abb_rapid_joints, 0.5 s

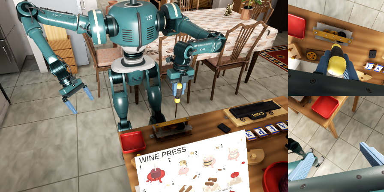R joints 3 112 -40 127 -70 20 -35, 338 -351 177, 36 37 -86, 71 -70 0, 110. L joints 81 26 -74 91 81 -101 65, 487 91 264, 2 0 -100, -4 100 0, 29. Torso joints 438. Base. Camera 1154 -261 816, -76 21 -61, 28 96 -1
T_ROB_R: MoveAbsJ [2.9,111.5,-39.8,127.2,-70.2,19.8,-35.0], vmax, fine, tool0;
T_ROB_R: g_MoveTo 110.0;
T_ROB_L: MoveAbsJ [80.7,25.6,-74.0,91.3,80.7,-101.3,65.5], vmax, fine, tool0;
T_ROB_L: g_MoveTo 29.1;
Set_torso [438.4];
Set_base [0.0,0.0,0.0];

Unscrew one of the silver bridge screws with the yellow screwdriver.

T_ROB_R: MoveAbsJ [2.8,111.5,-39.7,127.2,-70.3,19.8,-35.0], vmax, fine, tool0;
T_ROB_L: MoveAbsJ [80.4,36.1,-74.4,95.9,82.2,-100.0,47.0], vmax, fine, tool0;
T_ROB_L: g_MoveTo 0.1;
Set_base [0.1,-0.1,0.0];
